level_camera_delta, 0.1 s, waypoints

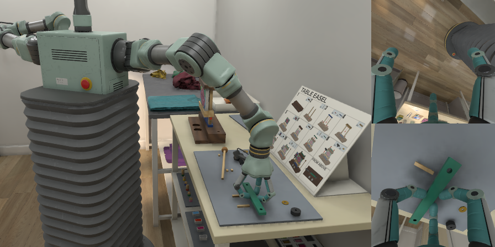R 226 544 859, 0 100 0, 99 0 11, 26, tips 0 -22 132, 17 11 131, -17 11 131. L -608 289 1609, 0 100 -1, 94 0 -33, 142, tips 0 82 146, 72 -41 146, -72 -41 146. Base. Camera 571, 1 33 94, 100 -2 0

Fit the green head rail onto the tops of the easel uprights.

R511468517500500500485t500506497i499494497m502495498 L500500500500499499500t500500501i500500500m500500500 B500500500
